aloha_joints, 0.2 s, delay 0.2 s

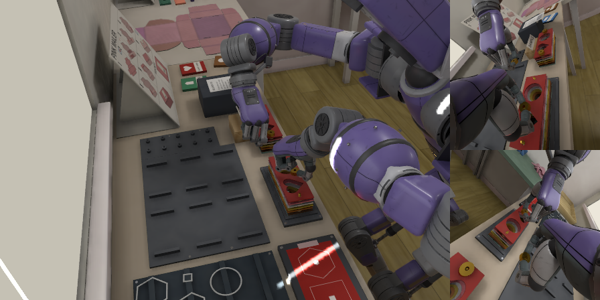R joints 124 55 -73 112 113 -71 -44, 472 -111 83, 13 2 -99, -13 99 0, 7, tips 19 31 107, 18 62 108, 7 44 67, -10 42 59. L joints 146 47 -98 134 83 -53 36, 412 18 70, 0 0 -100, -54 84 0, 7, tips 18 -32 106, 18 -62 108, 6 -45 63, -10 -42 56. Torso joints 247. Base. Camera 666 669 717, -12 -77 -63, -98 21 -7
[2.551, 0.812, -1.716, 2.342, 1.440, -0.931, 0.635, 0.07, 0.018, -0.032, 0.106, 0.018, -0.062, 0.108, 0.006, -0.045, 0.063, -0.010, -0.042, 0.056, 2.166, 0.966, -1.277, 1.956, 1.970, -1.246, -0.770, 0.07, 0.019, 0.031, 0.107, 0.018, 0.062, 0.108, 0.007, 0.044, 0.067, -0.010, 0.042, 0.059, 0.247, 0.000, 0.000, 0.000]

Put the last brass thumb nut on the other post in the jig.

[2.430, 0.935, -1.627, 2.145, 1.952, -0.988, -0.369, 0.00, 0.018, -0.037, 0.104, 0.019, -0.056, 0.105, 0.006, -0.046, 0.063, -0.010, -0.043, 0.056, 2.130, 0.837, -1.259, 2.002, 2.053, -1.326, -0.943, 0.00, 0.019, 0.035, 0.105, 0.019, 0.057, 0.106, 0.007, 0.044, 0.065, -0.010, 0.043, 0.057, 0.247, 0.000, 0.000, 0.000]
